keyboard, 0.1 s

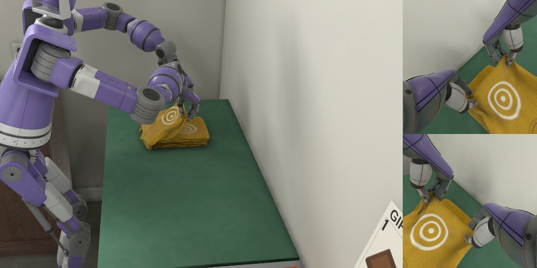R -31 847 1623, -19 98 1, 91 17 38, 3, tips 15 41 123, 20 58 126, 4 58 126, -13 51 122. L -56 847 1762, -18 98 -5, -98 -17 14, 1, tips 20 -40 124, 21 -59 126, 4 -55 125, -13 -49 122. Base. Camera 985, 2 50 87, 100 -4 0

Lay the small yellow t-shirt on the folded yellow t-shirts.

R> d5 f5 w1 x3 L> d5 f5 w1 x1
